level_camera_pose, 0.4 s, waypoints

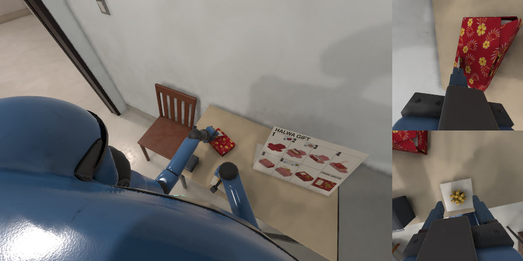R 150 783 202, 10 99 14, 84 0 -55, 70. L 130 774 478, 60 64 47, -50 77 -40, 0. Base. Camera 866, 0 84 54, 100 0 0
R538696301510599514584500445070 L532693370560564547450577460000 B500500500

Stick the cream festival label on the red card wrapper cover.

L532696370547581536436559451000
